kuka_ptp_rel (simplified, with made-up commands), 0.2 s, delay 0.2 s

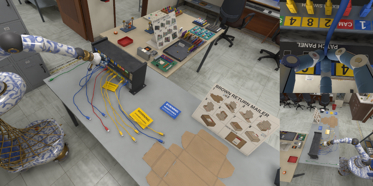R joints 46 55 33 82 -11 4 -87, 742 -243 187, 76 -3 -65, 31 89 33, 3, tips 0 -12 146, 10 4 146, -4 2 145. Torso joints 587. Base. Camera 199 -1026 944, 51 39 -77, 68 -73 8

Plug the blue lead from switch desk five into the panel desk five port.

PTP_REL {A1 1.53, A2 -1.56, A3 0.70, A4 3.14, A5 -0.11, A6 -1.27, A7 -0.06}
GRIP(0.0)
SET_thumb({thumb_x 0.0, thumb_y -5.8, thumb_z 1.1})
SET_index({index_x 5.9, index_y 3.2, index_z 1.3})
SET_middle({middle_x -8.2, middle_y 5.0, middle_z 2.6})
SET_base({forward 0.4, left 0.0, turn_left 0.06})
